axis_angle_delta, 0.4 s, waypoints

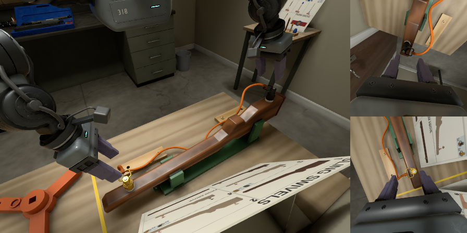R 545 -295 180, 13 37 -92, 98 -16 8, 60. L 545 231 259, 12 35 -93, -98 -8 -16, 46. Camera 813 -254 528, -65 33 -68, 50 87 -5

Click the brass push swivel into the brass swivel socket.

right position: -4.4 -0.5 3.9; rotation: -0.63 -0.38 -0.68 23.6
left position: -4.3 -0.5 3.9; rotation: -0.73 -0.58 0.36 26.1; gripper: 6.0
